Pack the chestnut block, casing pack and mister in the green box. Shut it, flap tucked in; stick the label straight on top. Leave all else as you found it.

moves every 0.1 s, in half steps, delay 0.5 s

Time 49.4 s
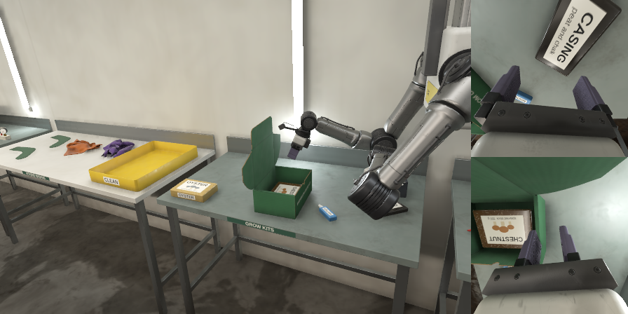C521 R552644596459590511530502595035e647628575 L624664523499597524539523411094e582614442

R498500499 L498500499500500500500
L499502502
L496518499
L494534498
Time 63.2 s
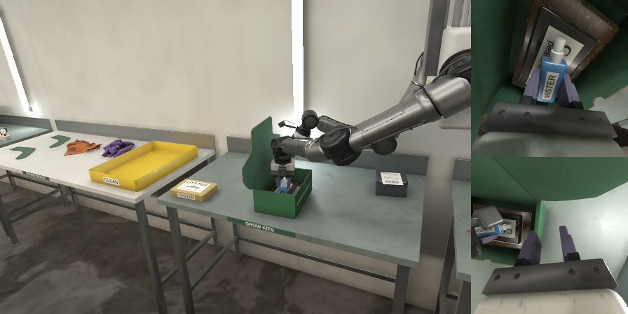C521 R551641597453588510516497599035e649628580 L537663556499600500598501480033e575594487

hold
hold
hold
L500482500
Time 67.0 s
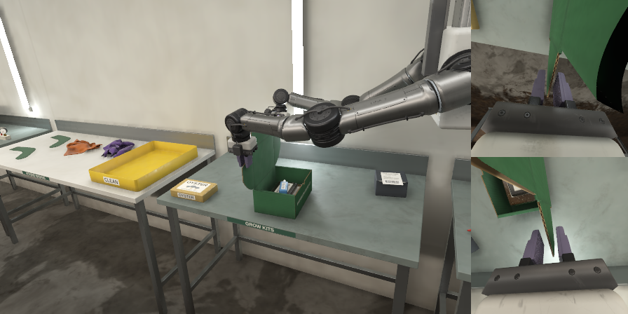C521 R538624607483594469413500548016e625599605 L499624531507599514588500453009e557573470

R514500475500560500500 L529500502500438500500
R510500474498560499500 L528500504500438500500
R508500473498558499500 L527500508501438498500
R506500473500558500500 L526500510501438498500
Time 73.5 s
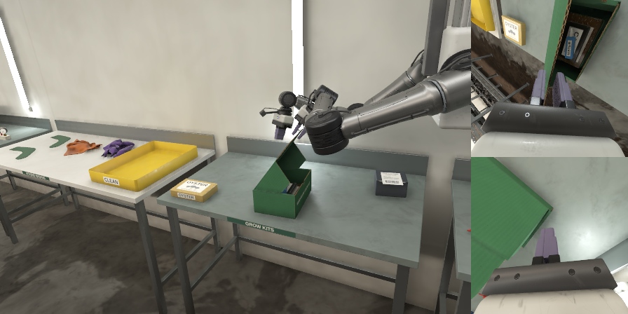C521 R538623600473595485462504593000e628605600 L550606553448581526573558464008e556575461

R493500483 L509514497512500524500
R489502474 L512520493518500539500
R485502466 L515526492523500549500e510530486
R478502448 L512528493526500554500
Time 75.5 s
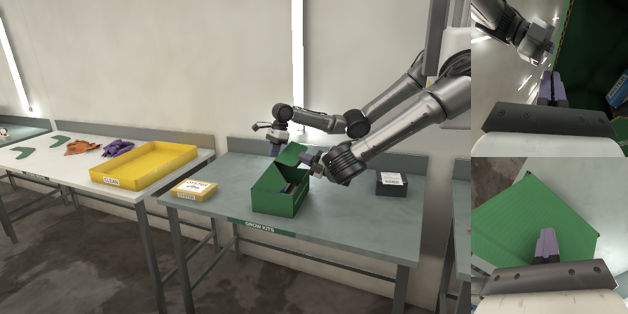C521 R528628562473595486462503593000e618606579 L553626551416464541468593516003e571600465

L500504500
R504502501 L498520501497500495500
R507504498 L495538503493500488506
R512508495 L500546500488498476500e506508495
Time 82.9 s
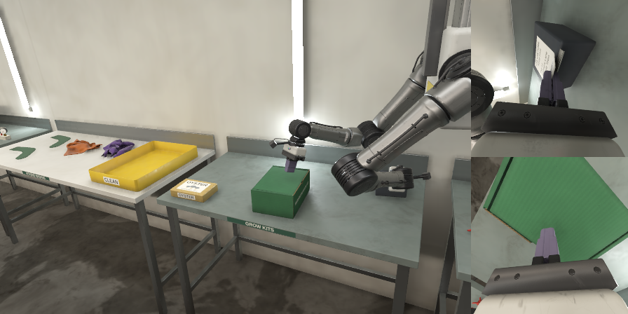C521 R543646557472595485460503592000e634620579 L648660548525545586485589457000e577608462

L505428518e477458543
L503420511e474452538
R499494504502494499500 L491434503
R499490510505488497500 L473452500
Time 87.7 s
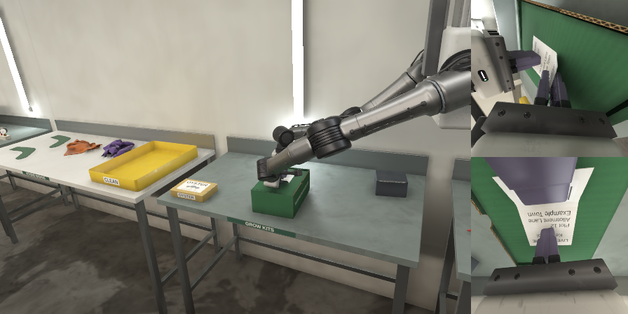C521 R540655568500600500406500533000e620605585 L532651552531559574473580447007e558579462

hold
R500498500 L495484488500500500503
R499492498 L491468474
R494490486 L485464466
R487492473 L486470469
R484494468 L486472469
R484498468 L487474467500500500507
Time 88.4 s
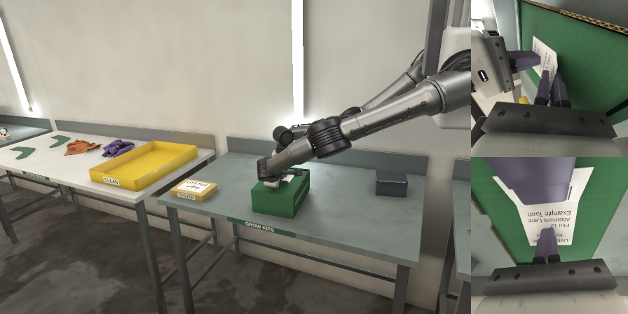C521 R540655568500600500406500533000e619605585 L532651551531559574473580447007e557578461

R488508476 L487474467
R493518488 L490476472
R499514498 L494486484
R500504500499498502500 L498494493500500500504
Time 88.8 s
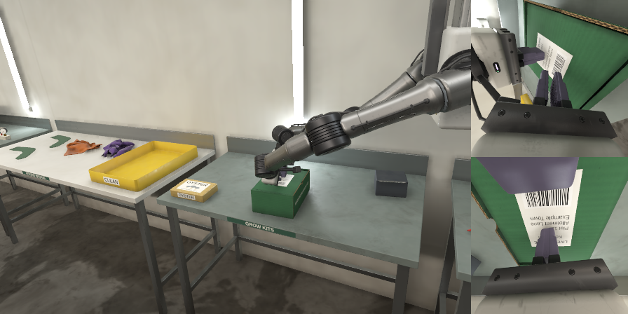C521 R538653564500600500406500533000e617604582 L529644545531560574473580447009e555572453

R499496498 L493490488
R497490495 L488482476
R491488483 L489480474
R485492473 L491484481500500500504
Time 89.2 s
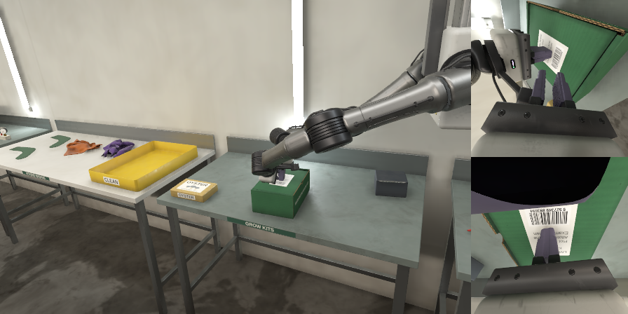C521 R536655560500600500406500533000e615603578 L526638538531560574473580447016e554568447

R484496468 L493486483e497482489
R486500469 L494488484501500498506
R490510478 L495492488
R495518488 L499496496
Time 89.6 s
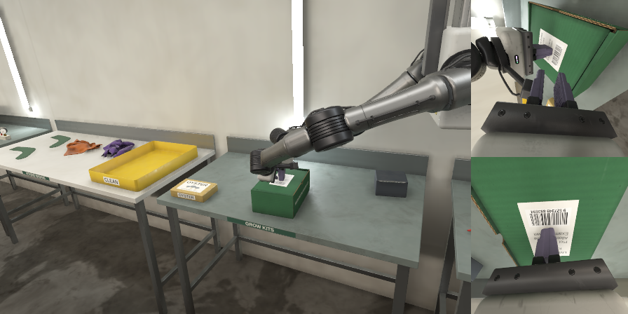C521 R535654559499600500405499533000e614602578 L525636534531560574473580447020e553566444

R499514498 L500498500
hold
hold
hold
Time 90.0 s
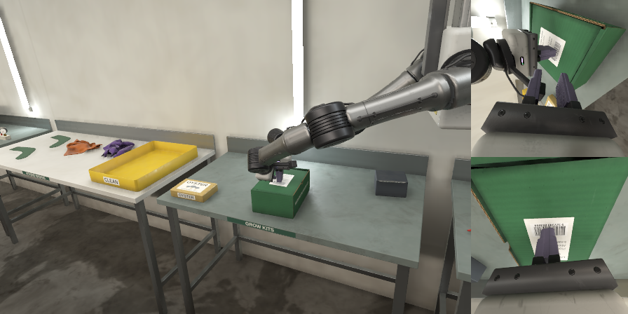C521 R532653552499600500405499533000e611600572 L523633531531559574474580447030e553563441

R500482500500500500514 L499486498500500500513
R500456500498500499540 L498472493500500500530
R498428499498500499540 L495462490
R498418501500500500540 L495460490500500500539
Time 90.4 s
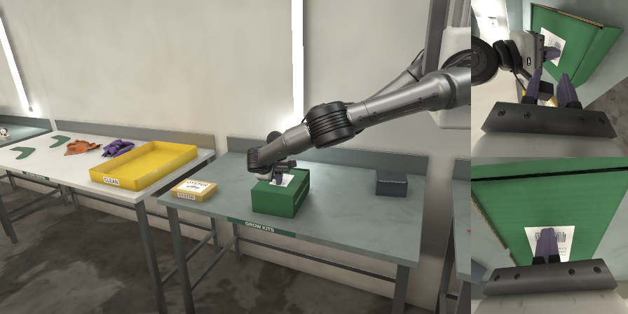C521 R532655551500600500405499533000e611599571 L523632531531559574474581447030e553563441

R499424502500500500540 L496464493
R500440500500500500540 L498472493
R501466498500500500539 L499486496
hold
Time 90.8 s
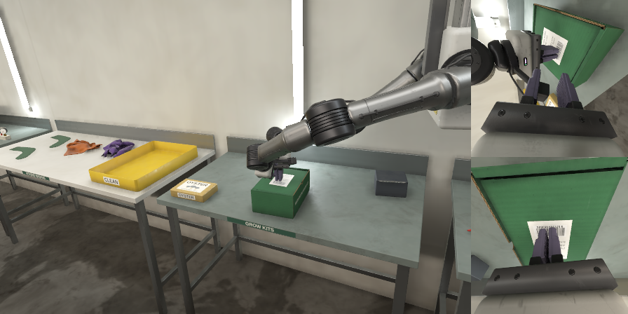C521 R532646551500600500405500533013e610599573 L523627529531559574474581447041e552560439

R502500501
hold
hold
hold
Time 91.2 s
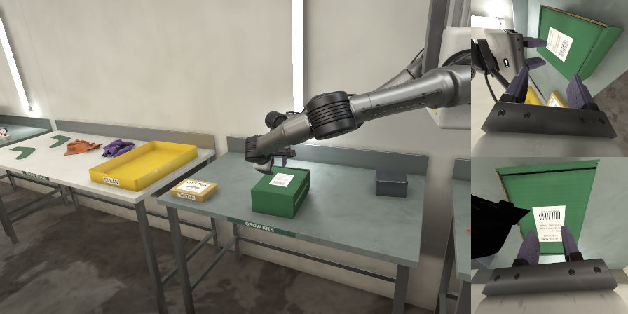C521 R531633551499600500405499533049e609596576 L522621528531559574474581447071e552556436

hold
hold
hold
hold
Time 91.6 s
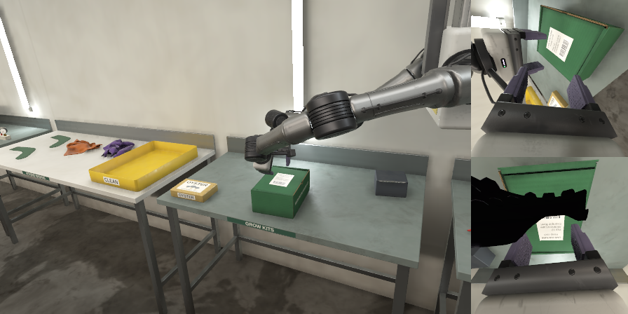C521 R532633551500600500405500533070e609596576 L522621528531559574474581447071e552556436

hold
hold
hold
hold
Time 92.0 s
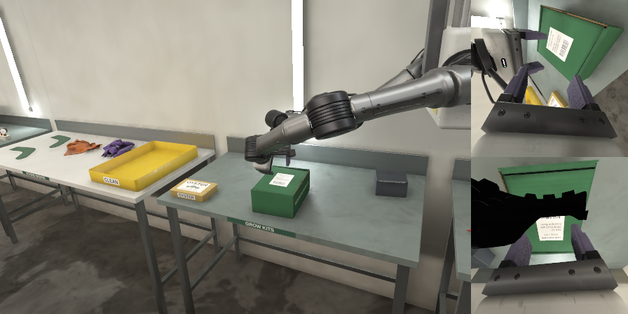C521 R532633551500600500405500533070e609596576 L522621528531559574474581447071e552556436

hold
hold
hold
hold
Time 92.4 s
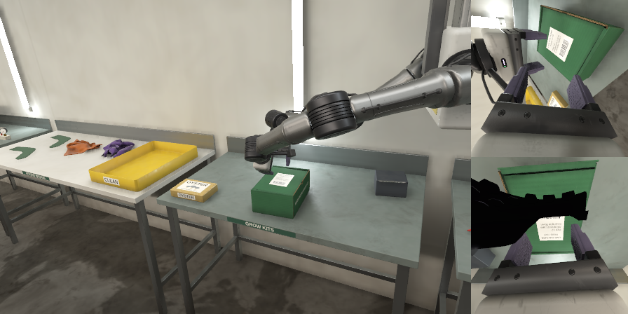C521 R532633551500600500405500533070e609596576 L522621528531559574474581447071e552556436

done
